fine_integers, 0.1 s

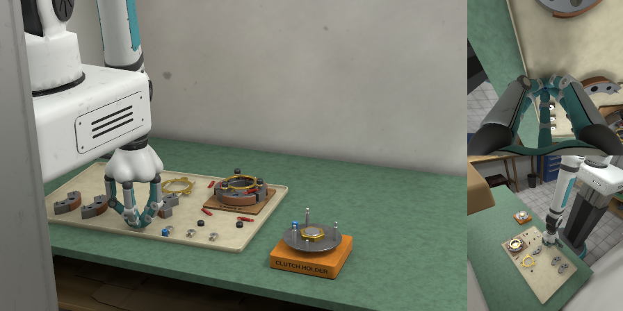R 466 182 24, 0 0 -100, 64 -76 0, 7, tips 0 -11 146, 11 -4 146, 7 10 146, -7 9 146, -10 -3 146. Base. Camera -559 -677 667, 79 49 -37, 52 -85 -2
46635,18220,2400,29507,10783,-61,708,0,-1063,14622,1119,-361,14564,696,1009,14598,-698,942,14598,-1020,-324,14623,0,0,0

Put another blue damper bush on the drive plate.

46676,17565,3764,29380,11102,-75,0,0,-593,14382,470,-124,14186,289,425,14198,-300,383,14199,-312,-80,14221,4,0,0
